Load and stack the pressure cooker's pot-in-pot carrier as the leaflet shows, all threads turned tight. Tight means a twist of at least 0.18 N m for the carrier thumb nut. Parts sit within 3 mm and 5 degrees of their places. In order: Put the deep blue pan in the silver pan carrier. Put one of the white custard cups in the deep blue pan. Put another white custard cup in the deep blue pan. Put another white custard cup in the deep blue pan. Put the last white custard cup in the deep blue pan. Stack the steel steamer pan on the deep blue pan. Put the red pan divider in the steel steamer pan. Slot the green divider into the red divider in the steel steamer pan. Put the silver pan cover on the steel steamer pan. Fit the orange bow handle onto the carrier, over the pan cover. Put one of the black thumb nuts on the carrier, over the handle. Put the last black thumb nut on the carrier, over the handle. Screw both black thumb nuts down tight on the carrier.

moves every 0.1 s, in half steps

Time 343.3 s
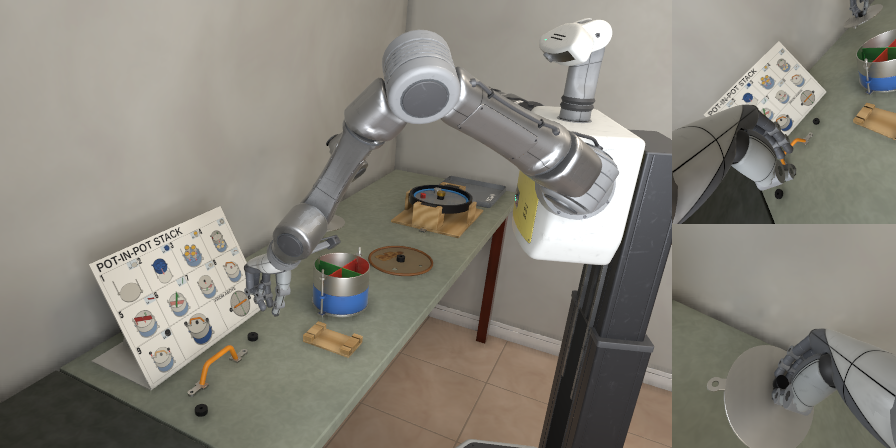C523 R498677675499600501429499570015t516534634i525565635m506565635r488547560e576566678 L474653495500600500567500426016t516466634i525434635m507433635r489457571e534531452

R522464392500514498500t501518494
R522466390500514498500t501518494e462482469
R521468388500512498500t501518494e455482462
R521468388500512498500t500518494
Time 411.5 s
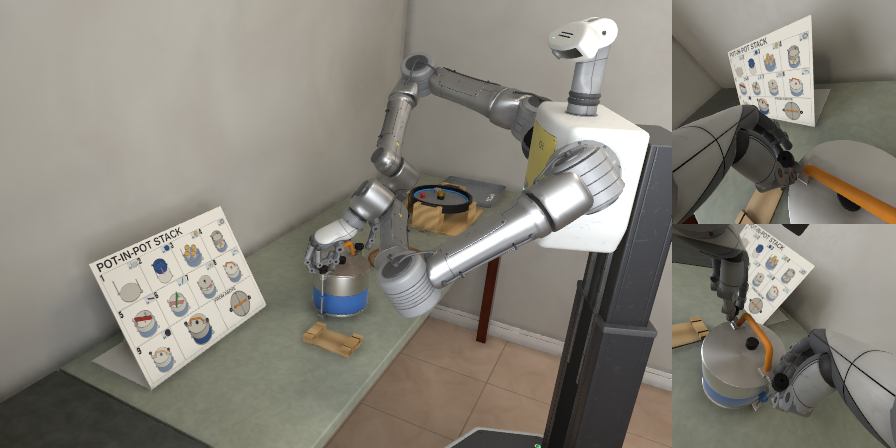C523 R525671612499599487400499503027t515529634i526573635m507574635r489543571e568560676 L500671575495599514594500535025t515470634i526429636m507428636r489457571e543636490

R501498496500500500500t502510500i500490500m500490500 Lt501495500i500506500m500503500
R501498496500512500500t500501500i500501500m500494500 L501500496500512500500t500500499i500506500m500500499
R502500498500544500500t500504499i499498499m500498499 L502500498500552500500t501494498i499502499m499504498
R503500496500578500500t501510496i499495498m499496497r500501499e461542465 L500500498500592500500t501488497i499505498m499507498r500500498e486456407
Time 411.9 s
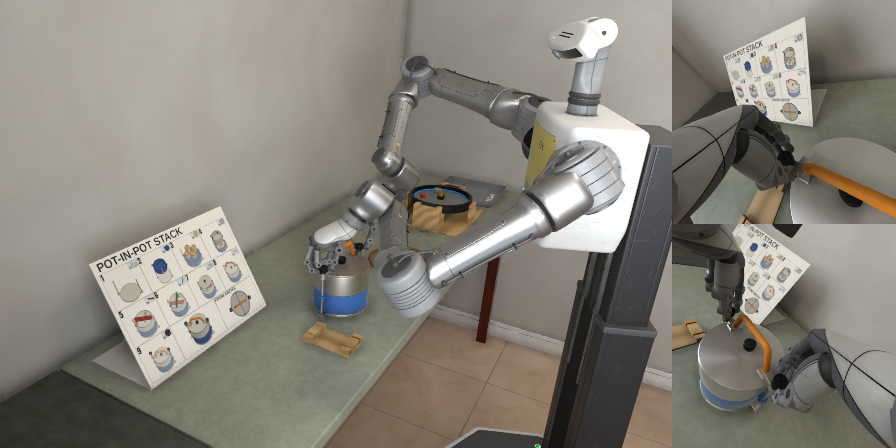C523 R525671612497599487401499516020t515532635i526570636m507567636r489543571e567562676 L500671575497599513598500521020t516468634i526434636m507430635r489457571e542634486

R503500494500596500500t502517495i499492498m499494497r500500497 L499498496500610500500t502483495i498507497m499510497r500500497
R503500492500604500500t502517495i499491498r500500497e443550435 L499498496502612500500t502482495r500500497e484430411
R501498494500608500500t502517495r500500497 L498498498502608498500t501483495m500509497r500500497
R499498494502610500500t501517495r500500497 L498498498502604498500t501483495i499507498r500500497
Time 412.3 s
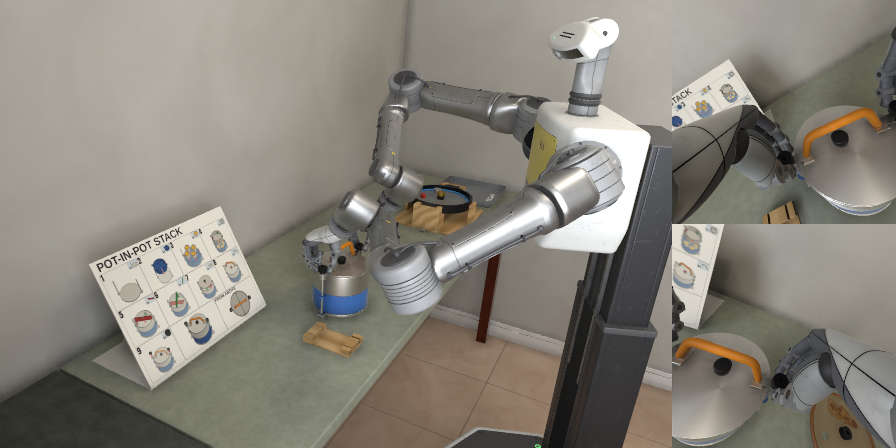C523 R526671611489599491438500579017t516534634i526568636m506566635r489543568e557572665 L500671575508599510583499444017t516467634i525434635m506432635r489457568e538619468

R499500494502612500500t501517495r500500497 L498498500504600497500t501483495r500500497
R499500496502606500500t501512496i499494498m500497498 L498498500504588499500t501487497i499505499m500506498
R499498496500568500500t500504499i499498499m500499499r500500501 L498496500504554499500t500496499i499502499m500502499r500500501
R500498498t500499500i500500499m500501500r500500502 L498496498502518500500t500500499i500499500m500499500r500500502
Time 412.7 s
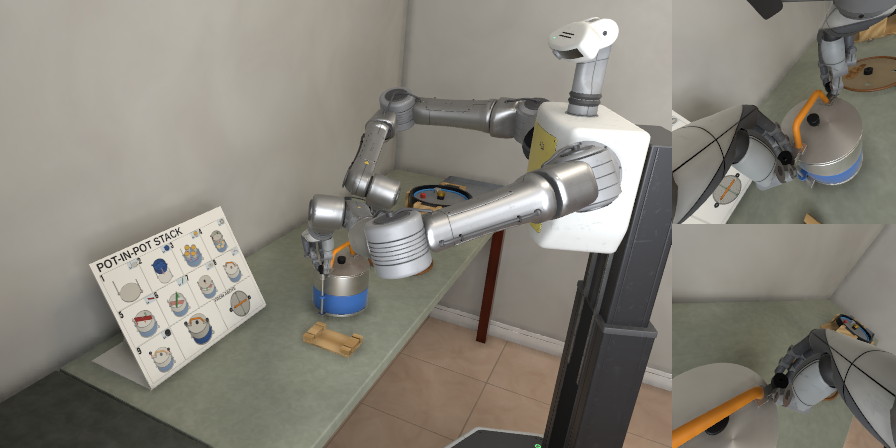C523 R525671611486599500502500600018t516534634i526569636m506567635r489543565e551583656 L500671574513599505536500407018t516467635i526434636m506432635r489457565e533603467

Rt500499500i500501500 Lt500500499
Rt500499500 Lt500501500i500499500m500499500
Ri500501500m500501500 L500498500m500499500
Rt500497500i500502500m500503500 Lt500502500i499497500m500497500
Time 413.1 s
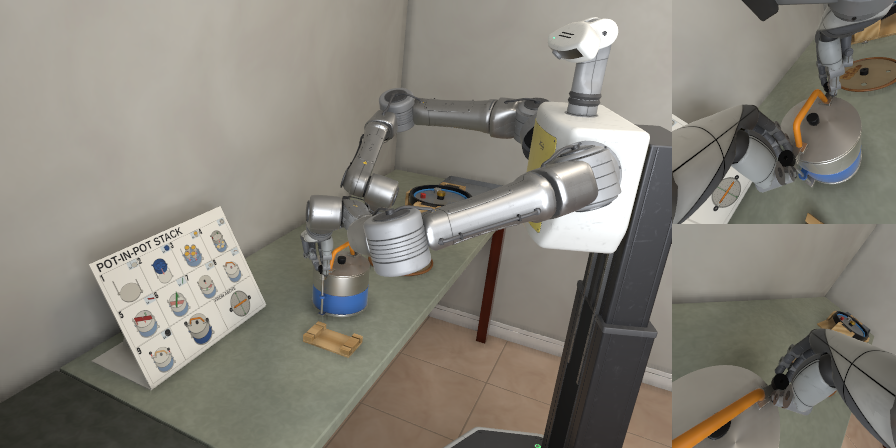C523 R525671611486599501504500600021t515531634i526571636m506568635r489543567e551583656 L500671574513599505536500407022t515469634i526432636m506430636r489457567e533603467

Rt499495500i500505500m500507500r500500502 Lt499505500i499493500m500495500r500500501
Ri500503500m501507500r500500503 Lr500500503
Rt500498500r500500503 Lt500502500i500497500m500498500r500500503
R504498501i499500500m500501500r500500502 Lr500500503
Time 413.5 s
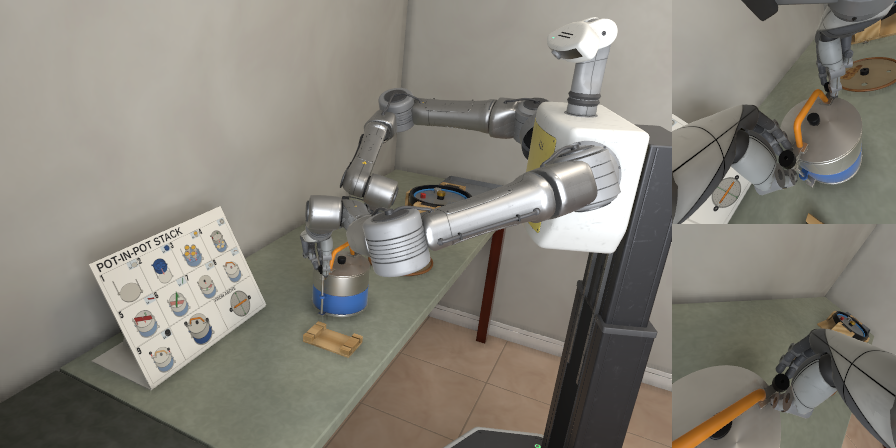C523 R525671611486599501504500600031t515527634i526574636m507575635r489543570e551583655 L499671574513599505536500407032t515473634i525425636m506426636r489457570e533603467

Rm500499500r500500502
hold
hold
R500500502500454500500 L504500499500462500500e515544492
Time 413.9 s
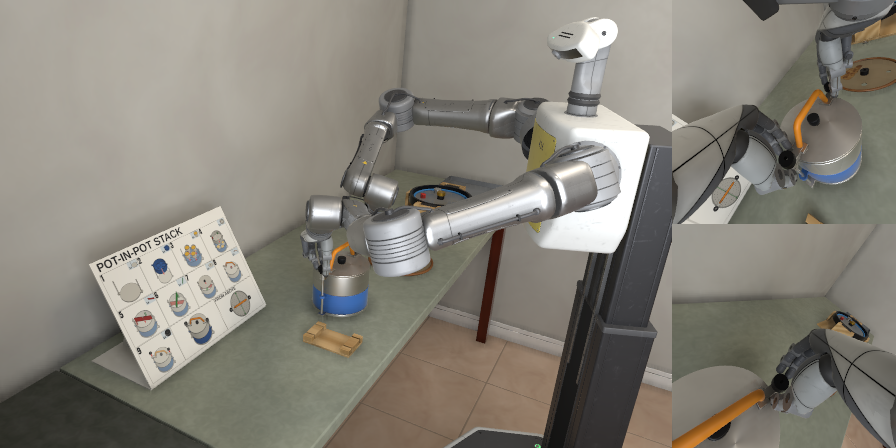C523 R525671611486599500500500600031t515527634i525574636m507574635r489543571e551583656 L499671574513599505539500408031t515473634i525426636m506426636r489457571e533603467

R499500504502406500500 L506500499500422500500
R503498506502388502500 L508498497500404502500
R503496504500390502500 L506496499500398502500
R501498504498392500500e546444560 L504500503500394502500
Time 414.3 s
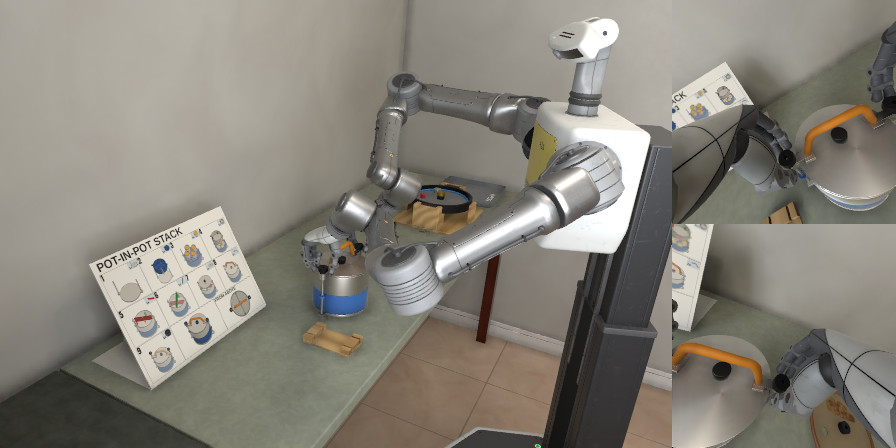C523 R525671611490599491428499569031t515527634i525574636m507574635r489543571e557573665 L500671574507599513590499456031t515473634i525426636m506426636r489457571e539621468

R501498504500396500500 L504502503500390502500
R499496504500400500500 L504500501498386502500
R500496502498406500500t500502500i500498500m500499500 L506498501498388502500t500499500i500502500m500502500e514550617
R502496502498440500500t501505500i500495500m500496500 L506498501496426503500t501495500i500506500m500505500
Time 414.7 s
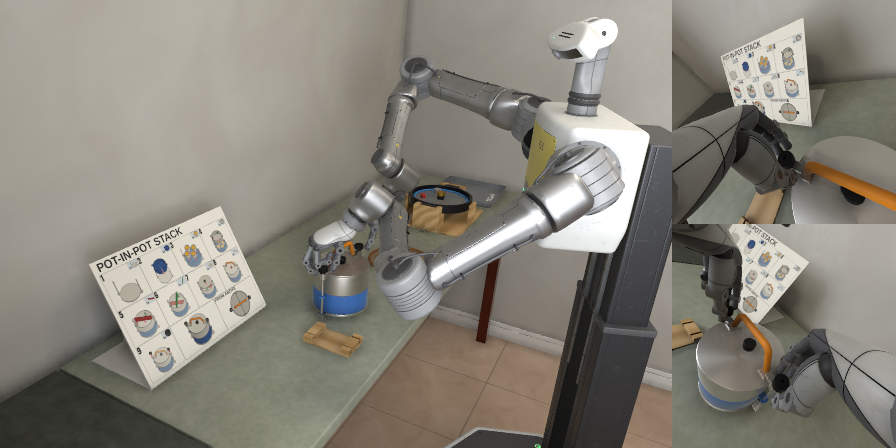C523 R525671612499599487400500506029t515528634i525573636m507574635r489543571e568562676 L500671575496599514595499533029t515472634i525427636m506427636r489457571e543635487

R502496500498478500500t501508500i500492500m500492500 Lt501492500i500509500m500508500
Rt502510500i500492500m500490500 L501500496498496500500t502490500i500506500m500507500
R501498496500504500500t501505500i500499500m500495500 L501500496500506500500t501496500i500506499m500500499
R503498496500536500500t500503499i500497499m500500499 L502500498500544500500t500496499i500503499m500503499
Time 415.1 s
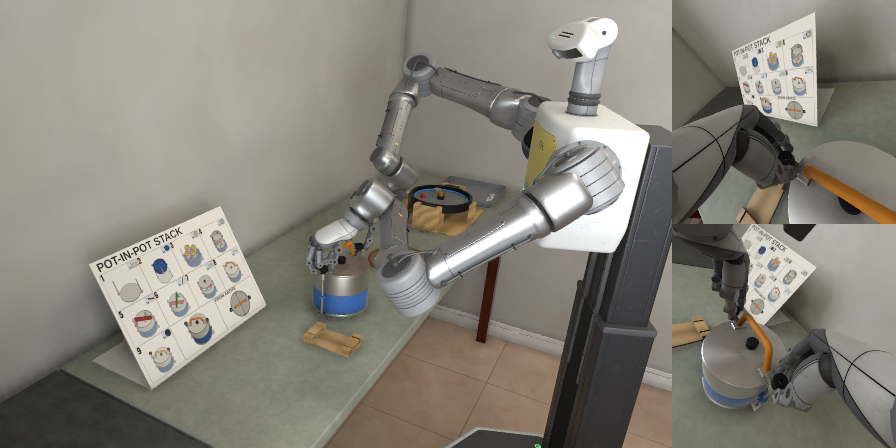C523 R525671612499599486400500506019t515532635i526569636m507566636r489543571e569560678 L500671575495599513595500532020t516467635i526433636m506430636r489457571e543636491

R503500496500572500500t501509497i499494498m500498498r500500498e464538469 L500500498500586500500t501490496i499506498m500506497r500500497e484460409
R503500494500594500500t502515495i499490497m500495497r500500497 L499500496500608500500t501485495i499508497m500510496
R503498494502602500500t502518494i498490497m500494498r500500497 L499498494502612498500t501485495r500500497
R501498494502606502500t502518494r500500497 L497498496502610498500t501486496m500508497r500500497e484424425
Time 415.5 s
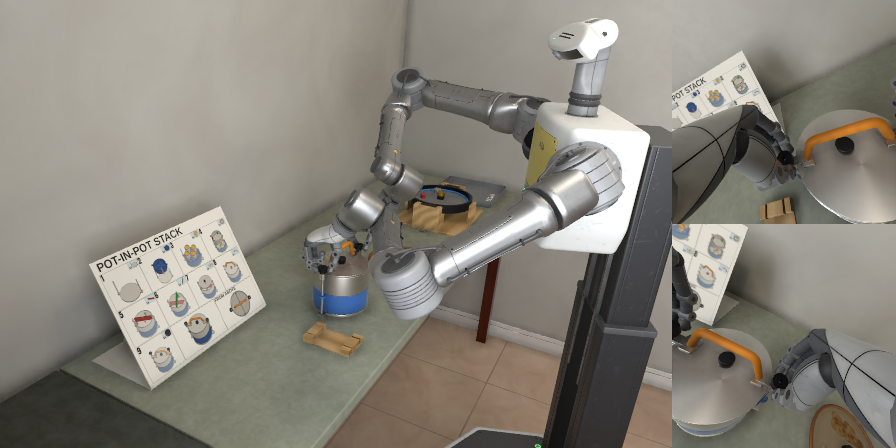C523 R525671612491599490427500568017t516533634i526568636m507565634r489543568e561570670 L500672575506599511590499457017t516466634i526435635m506431635r489457568e540626472

R501498494502610502500t502517495r500500497 L498498498502606500500t501486496r500500497
R499498496502612500500t502517495r500500497e459556437 L498498498504600499500t501486496r500500497
R499500496502610500500t501515496i499492498m499496499 L498496500504592497500t501487496i499505498m500506498
R499498496500574500500t501506498i500497499m500498499r500501500 L496496501504560499500t500495498i499502499m500503499r500499500
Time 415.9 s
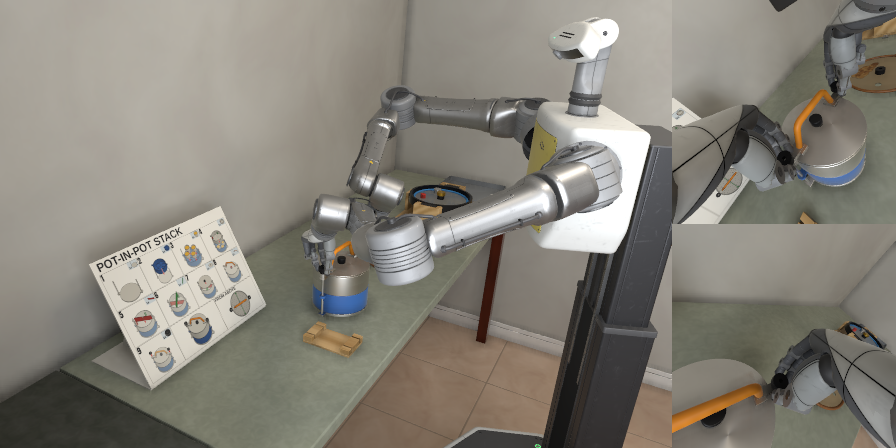C523 R525671611486599500496499600017t516533634i526568636m507565635r489543565e552581657 L500671574513599505541499409018t516467634i526435635m507432635r489456565e534606467

R500498498500530500500t500499500i500500499m501500500r500500502 Lt500501500i499500500m500499500r500500502
Ri500501500m501501500 L500496498i500499500
R500498498500496502500m500501500 L500496498500496500500m500499500
R498498500500464502500t500500499i500501501m500502500 L502498498500470500500t500500499i500499500m500499500
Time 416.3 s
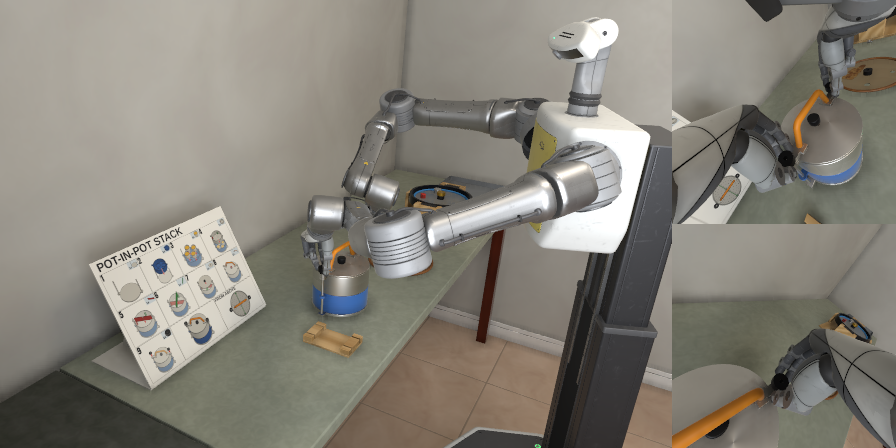C523 R525672611486599500498500600021t515531634i526570636m507567635r489543567e552583656 L500671574513599506540500409022t515469634i526433635m507430635r489456567e533603467

R498498502500422500500t500498500i500502500m500503500 L504498497500436500500t500502500i500498500m500497500
R501498504500398500500t499495500i500505500m500507500r500500501 L506498499500412500500t499504500i500496500m500496500
R503496504500390500500i500504499m500507500r500500502 L506498501500400502500t499503500
R503496504500392500500t500498500m500504501r500500503e544442561 L504498501500394502500t500501500i500498500
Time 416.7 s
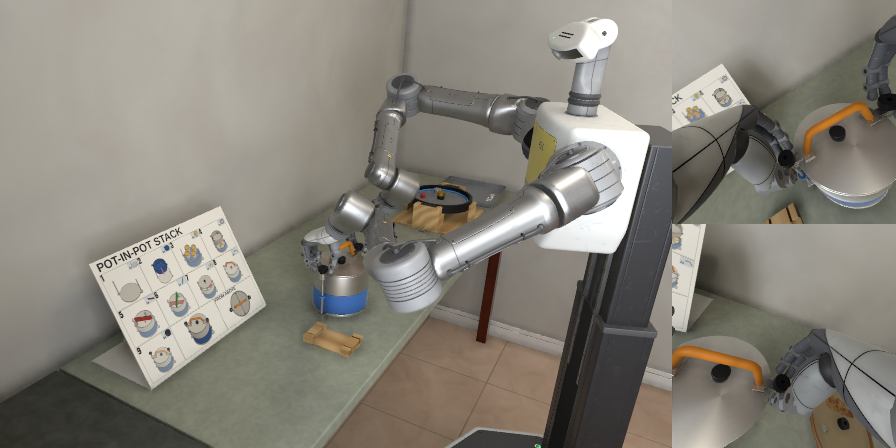C523 R525671611490599491430500572031t515527634i526574635m507574635r489543569e557574665 L500671574507599512588500452028t515472634i526429635m507426635r489456567e538619467

R503498504500396502500r500500503 L504498501500392502500i500497500r500500502
R500498502498398502500 L504500501498388502500t500500501r500500503e511564599
R500498502498402500500t500502500m500499500 L504500503498386500500i499500500r500500504
R503496504500432500500t501505500i500496500m500496500 L506498503498418500500t500497500i499505500m500504500r500500503
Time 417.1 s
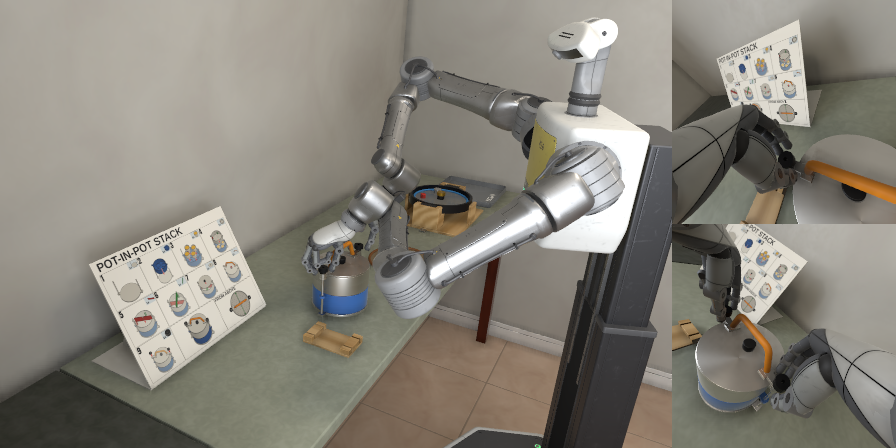C523 R525672612498599487400499507030t515528634i526574635m507574636r489543571e568563677 L500671575497599515595499530029t515472635i526427635m507426635r489457570e542634486

R502496502t501508500i500493500m500492500 L506498501496464501500t501493500i499509500m500507500
R499496496498496500500t502510500i500490500m500490500 Lt502490500i500510500m500510500
R501498494498502500500t501504500i500498500m500494500 L501498496498502502500t501496500i501500500m500499500
R504498497500530500500m499499499e486514488 L502500498500536502500t500498499i500501499m500501499e489478461
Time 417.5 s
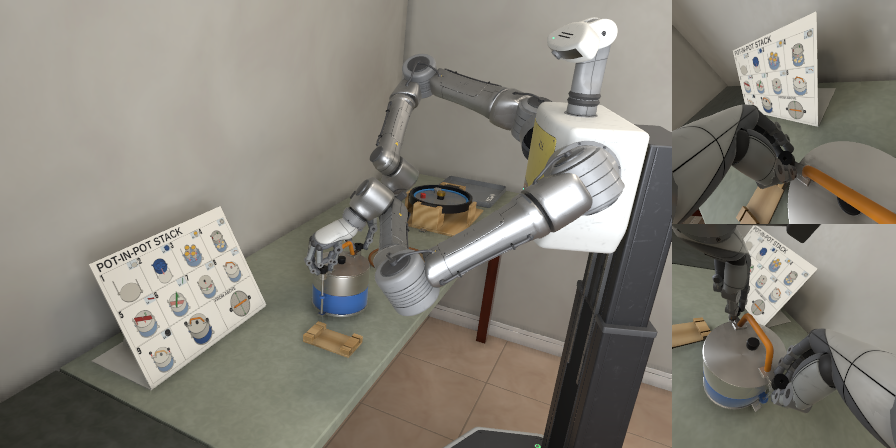C523 R525671612499599486400499504020t515532635i526569636m507567637r489543571e570561678 L500671575495599513594500534020t516467635i526432636m507429636r489457571e543636491

R506500497500566500500t501509497i499497499m499497498r500500499 L502500498500580500500t501491497i499504499m500504498r500500498
R503500494500590500500t501514495i498493498m499493496r500500497e452548456 L499498494500604498500t501487496i498507498m500509497r500500497
R503500494500600500500t501516495i498491498 L497498494502612498500t501485496i498508498m500509497r500500497
R501498494502606500500t501516495i499491497m500492497r500500497 L497498494502610500500t501485496m500510497r500500497e485426421
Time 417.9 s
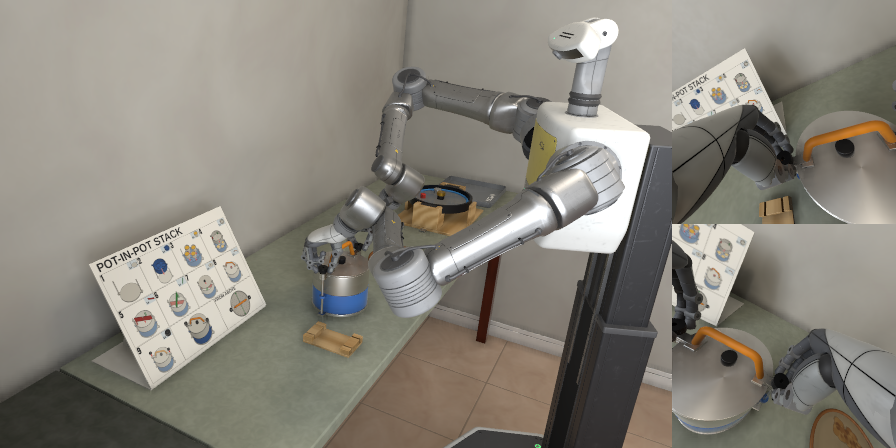C523 R525671612491599489424500565018t516533634i526569636m506566635r489543568e562570671 L500672575506599511592499460017t516466634i525435635m507431635r489457568e540625473

R501498496502610500500t501516495r500500497 L497496496502606500500t501485495m500509497r500500497
R501500496502612500500t501517495r500500497e455554433 L497498496504600497500t501484495i499506498r500500497
R501500496502612500500t501516495i498493498m500494498r500500497 L496498499504596497500t501485496r500500497
R499498496502584500500t500508498i499497499m500497499r500500499e476528457 L496496499504568499500t500493498i500503499m500504498r500500499
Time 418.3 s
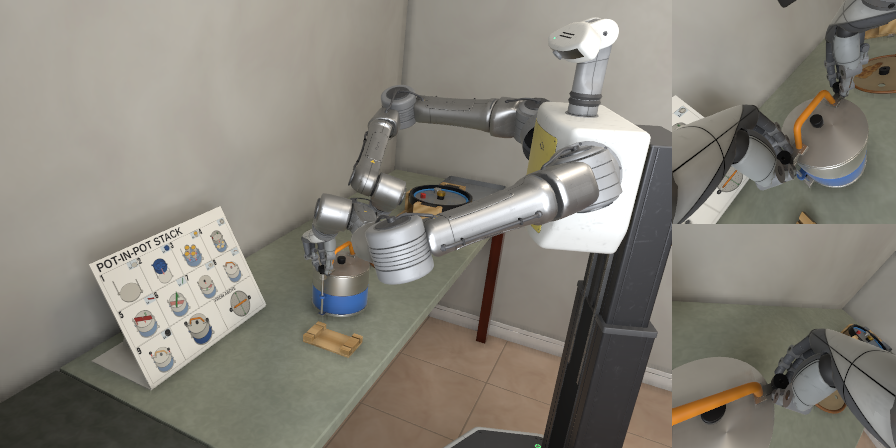C523 R525671611486599499493500600017t516533634i526568635m507566635r489543564e553581658 L500671574513599505543499410017t516466634i525435635m507431635r489456564e534606467

R500498498500540500500t500499500i500500501m500500499r500500502 L496496499502530500500t500500501i500499500m500500501r500500502
Ri500501500m500501500 L498496498t500501500m500499500
Ri500501500 Li499499500m500499500
Rt500500499m500501500 Lt500500499
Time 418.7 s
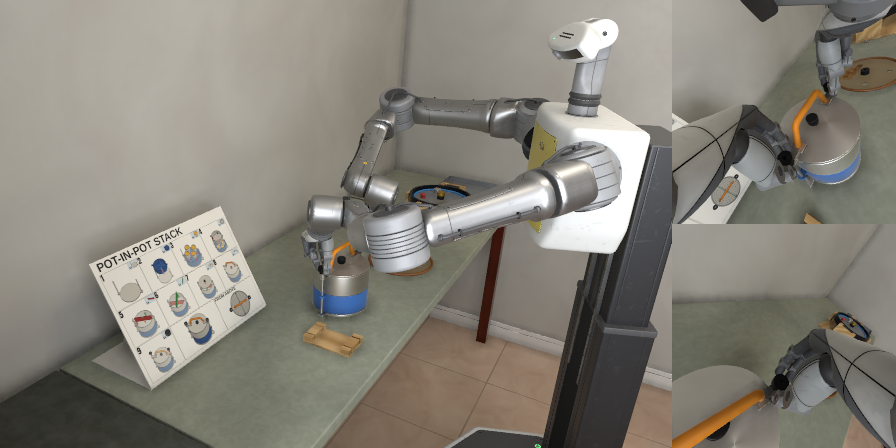C523 R525671611486599501503500600021t515531634i526569635m507567635r489543567e551582655 L500671574513599505537499407021t515469635i525433635m507429636r489456567e532601468

Rt500499500i500502500m500502500 Lt500501500i500499500m500498500
Rt499495500i500505500m500506500 Lt499504500i500494500m500495500
Rm500508500r500500502 Lt499505500i500492500r500500502
Rt500498500m500505500r500500503 Lm500498500r500500503
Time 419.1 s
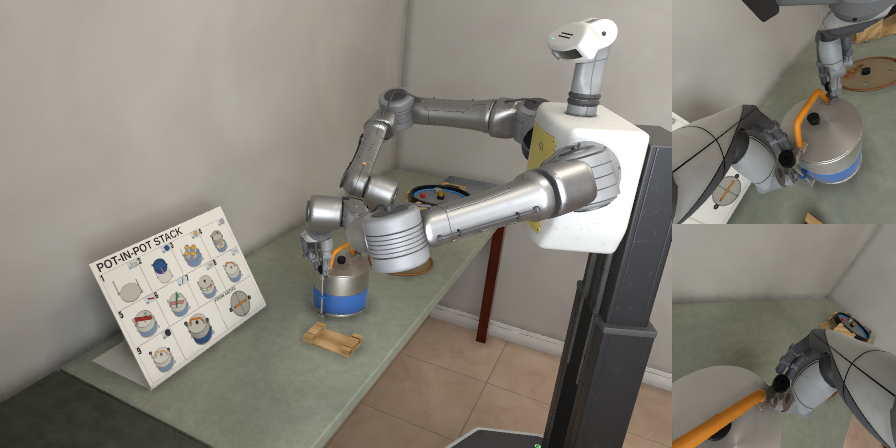C523 R525671611486599501503500600031t515527634i526574635m507574635r489543568e551582655 L499671574513599505537500407031t515473634i525426636m507425636r489457568e532601467

Rr500500503 Lt500501500i500498500r500500504
R502498502500472500500m500499500r500500502 L504498501500478502500
R503498504500430500500r500500502 L504500501500442502500i500501500
R503498504500402502500 L506500499500418502500
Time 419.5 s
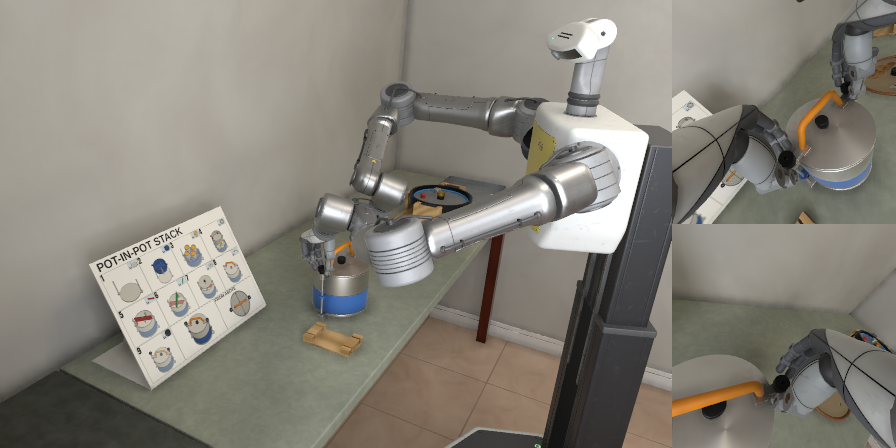C523 R525672611487599496469500595031t515527634i526574635m507574635r489543571e552579658 L500672574511599508561499420031t515473634i525426636m507425636r489457571e534606466

R503496504500394502500 L506498499502404502500
R503496504500392500500 L504498501502396502500
R501498504500394500500 L504498503500392502500
R499498504500398500500e552450560 L504500503498388502500e511566595
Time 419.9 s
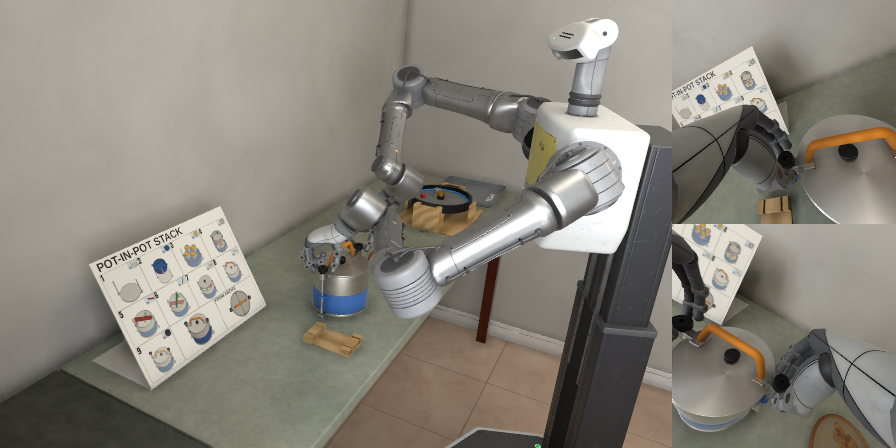C523 R525672611494599489410499544031t515527634i526574635m507574635r489543571e561568670 L500671575502599515599500485031t515473634i525426636m507425636r489457571e540625473

R501498504498402500500 L504500501498386500500
R500496502498422500500t501503500i500496500m500497500 L506498501498406500500t501496500i500504500m500504500
R500496502498460500500t501507500i500493500m500494500 L506498501496450503500t501493500i500507500m500508500
Rt502509500i500490500m500491500 L504500497t502490500i500510500m500510500
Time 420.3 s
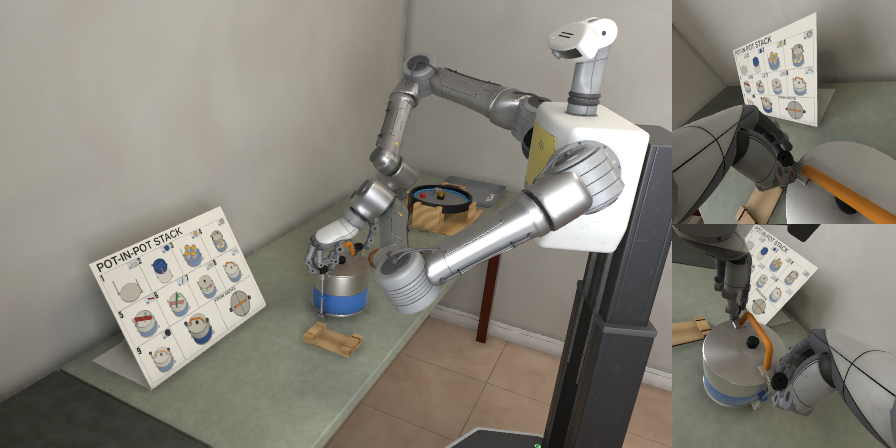C523 R525671612500599486400500500022t515532634i526570636m507570635r489543571e569560678 L500671575494599513592501538022t515468635i525431636m507429636r489457571e542635491

Rt501505500i499499500m500499500 L501500496498500500500t501495500i500506500m500501499
R501498496500520500500t500503499i499498499m500501499r500500499e488510489 L501500496500524500500t500500499e491482477
R503498496500556500500t500508497i499497498m500500498r500500497 L502500498500566500500t501493498i499503499m499506498
R503498496500586502500t501511496i499493498m500496498e454542458 L499498496500600500500t501488496i499505498m499510497r500500497
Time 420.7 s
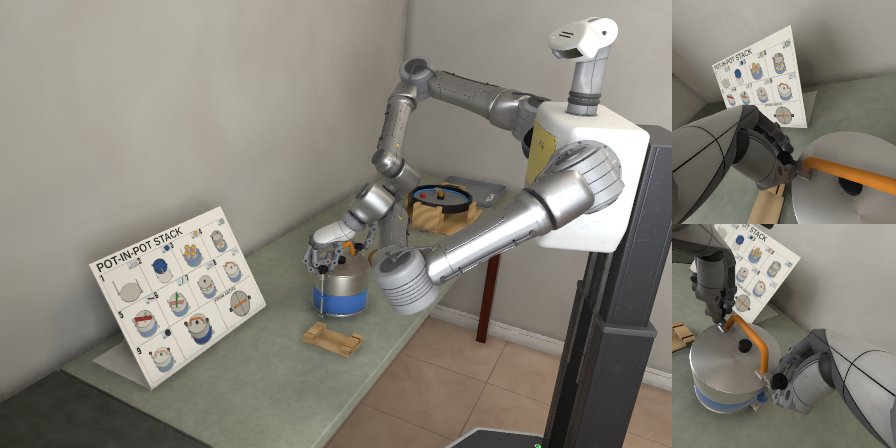C523 R525671612496599486404500527019t516533634i526569635m507568634r489543569e567563676 L500671575498599513600501507018t516467634i525434636m507430636r489457571e541631485

R503500494500598500500t501513496r500500497 L499498494500612498500t502483495i499507497m499512497
R501498494502604500500t501513496i499493498m500497499r500500497 L499498494502612498500t502483495r500500497e485428415
R501498496502608500500t501515496i499492498m500496499r500500497 L497498496502608500500t501484495r500500497
R501500496502610500500t501515496r500500497 L498498498502602500500t501484495r500500497
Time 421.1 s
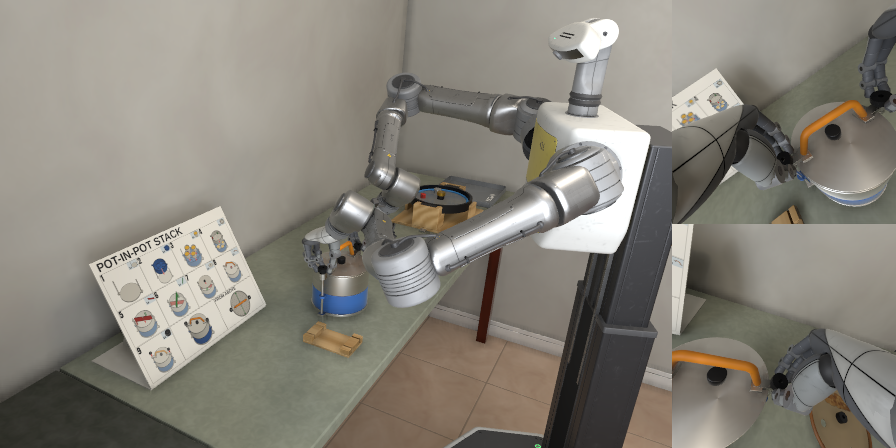C523 R525671612488599493450500587017t516533634i526569635m507565633r489543566e557573664 L500672575508599509574500432017t516466634i526436635m506431636r489456567e537617467

R499500496502610500500t501515496r500501497 L496498499502594498500t501483495i499504499m500509497r500500497
R499498496502596500500t500509498i499495499m500498500r500500499 L494496499504578497500t501489497i499503499m500506498r500500499
R499498496500554500500t500502500i500499500m500499500r500500501 L494496499504544499500t500497500i500501500m500501500r500500501e482442513
Rt500499500i500500499m500501500 Lt500501500i500500499m500499500r500500502
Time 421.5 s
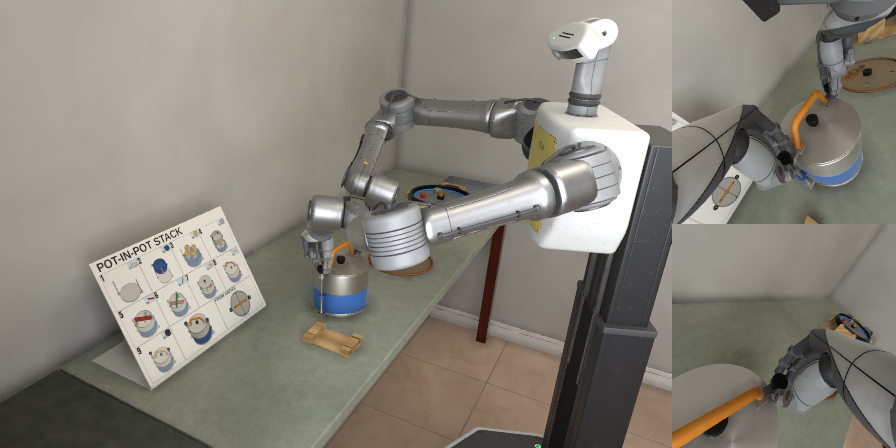C523 R525671611486599500502500600019t516532634i526569636m507565634r489544565e552583656 L500671575513599506537501407019t515468635i526435635m506431636r489456566e532600468

R500500500i500501500 Li500499500
R500500500502486500500t500500499i500501500m500502500r500500501 L500500498500488500500m500499500
R498498502502446500500t500500499i500502500 L502500498500454500500t500500499i500499500m500499500e519560489
R499498504500410502500t500497500i500504500m500505500 L504498499500424500500t500502500i500497500m500496500
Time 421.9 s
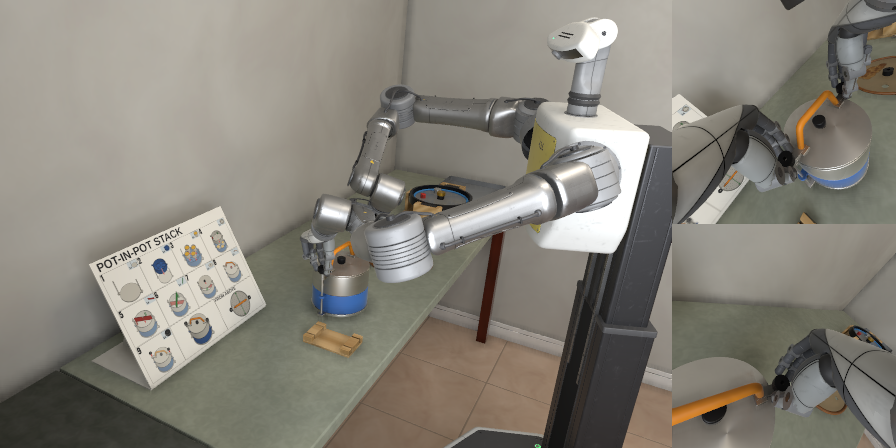C523 R525672611487599497475499597023t515530634i526571635m507568634r489544566e552581657 L500672574512599508556500417022t515470634i526433635m506429636r489456567e534605466

R503498504498394502500 L506498499500406502500t499504500i500493500m500495500r500500502
R504496503500390500500t500498500e540442559 L506498501500398502500i500492500m500497499r500500503
R503496504500392500500r500500501 L506498503500394502500t500502500i500495500r500500503
R501498504500396500500m500502501r500500503 L504498501498390502500i500499500r500500503
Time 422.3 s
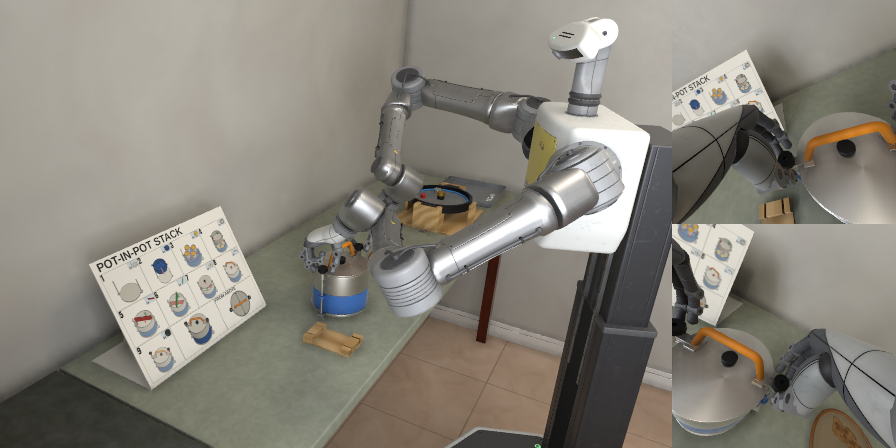C523 R525671611493599489413499550029t515528634i527574636m507571634r489544566e560569669 L500671574503599514598500479031t515473634i526425635m506426635r489456570e539624471

R501498504498400500500i499500500r500500504e554452555 L504500501498386502500e511562610
R500498502498412500500t500502501i499497500r500500504 L506500503498394502500t501496500m500502500
R500496502498448500500t501505501i499493500m500496501 L506500501498436500500t501493500i500504500m500505500
R500496500t501508500i500491500m500493501 Lt502490500i500507500m500508500
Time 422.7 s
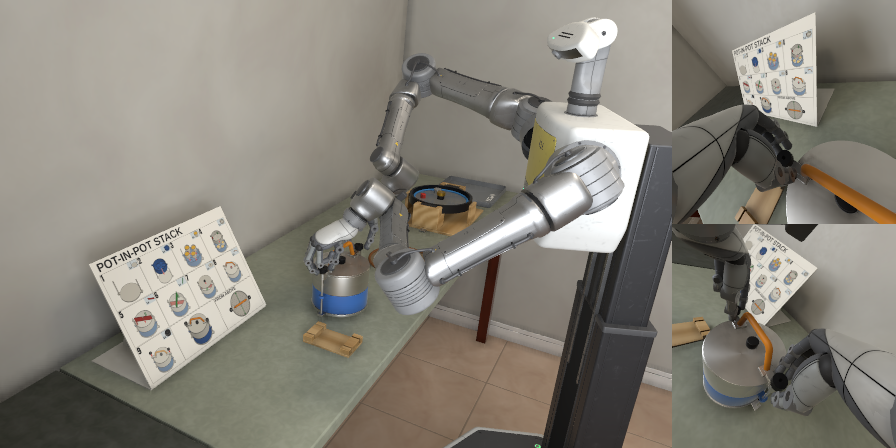C523 R525671612499599486400499501023t515531635i526570636m507571635r489544571e569561678 L500671575495599513593500538024t515468634i526428635m506428635r489457571e542635490

Ri500497500m500490501 L501498496t501495500i500510500m500499500
R501498496500510500500t500501500i500500499m500495500 L501498496498512500500t500500499i500504500m500501499
R504498497500544500500t500502499i499496499m500499499 L500498498498552500500t501493497i499499499m500504498r500500499e487472445
R505500495500578500500t501509498i499492499m500498498r500500499 L500498498500592500500t501488496i499501498m500507498r500500497
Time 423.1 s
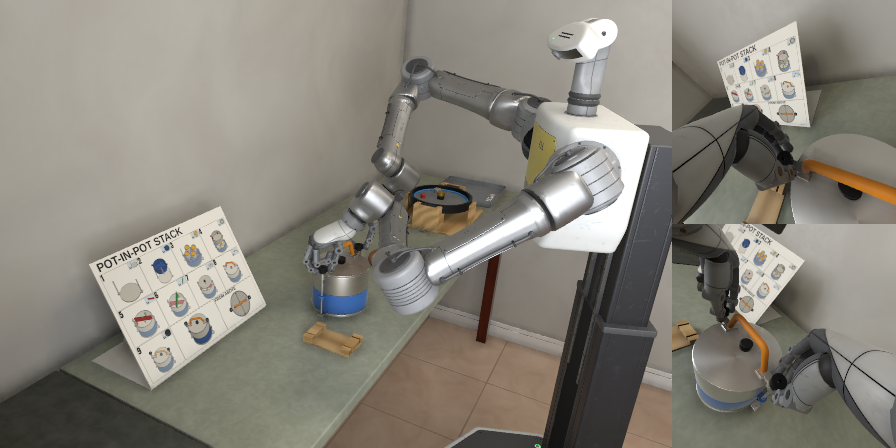C523 R525671612496599486403500522019t515532635i526569636m507565635r489544571e568563677 L500671575498599513599501513019t516466634i525432635m506429635r489456571e541632487

R505500491500596500500t502515496i499490498m500496498r500500497e444550447 L499498494502610500500t501484495i499504498m500508497e486440395
R503500492502602500500t502518495i499490497m500493497e441550435 L499498494502612500500t501485496r500500497
R501500494502608500500t502518495r500500497e445552433 L497496496502608500500t501485496m500507498r500500497
R501500494502610500500t502518495m500495498r500500497 L498498500502604498500t501485496r500500497
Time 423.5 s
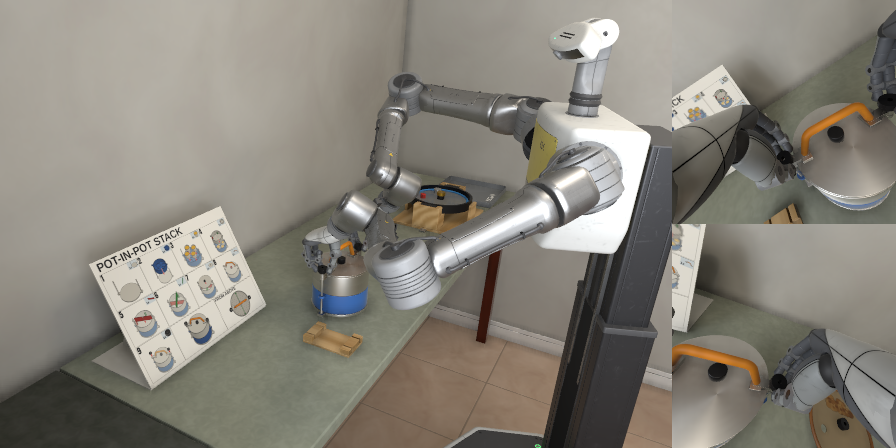C523 R525671612488599492445500584016t515532635i526567636m507563634r489544567e558573666 L500672575508599509578500437018t516465634i525433634m506430635r489456567e538618468

R499500494502610500500t502518494r500500497 L498498500504598497500t501485496r500500497
R497500494500604500500t501514496i498493498m500497499e471548445 L496496501504586497500t501488496i499502499m500506498
R497498496500568500500t500505499i499497499m500498499r500500501 L494496501504554499500t500495499i500501500m500502500r500500501
Rt500499501i500499500m500499500r500500502 Lt500500499i500499500m500499500
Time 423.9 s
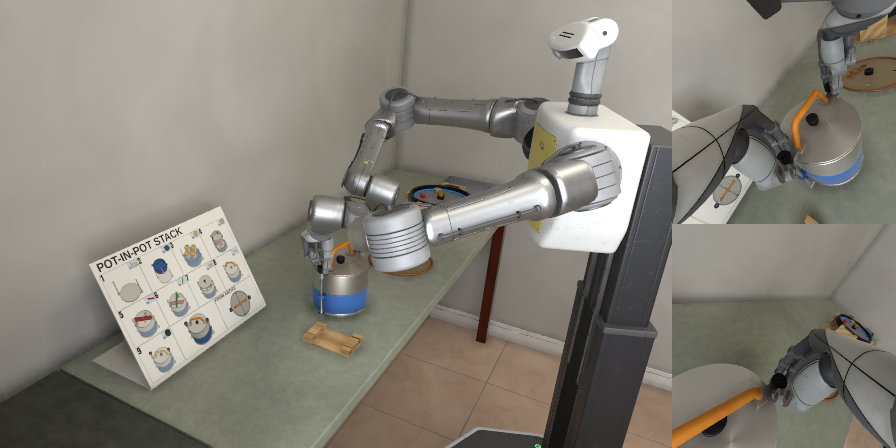C523 R525671611487599500502500600017t516532635i526568636m507564635r489544566e552582656 L500671575512599506537501407019t516466634i526433634m506430635r489456565e532601467

R500500498t500498501i500499500m500500499 Lt500501500
Rt500499500i500501500m500501500 L502498500i500499500m500499500
Rt500499499 Lt500499500i500499500m500498500
Rt500498499i500503500m500502500 Lt500501500i500497500m500497500
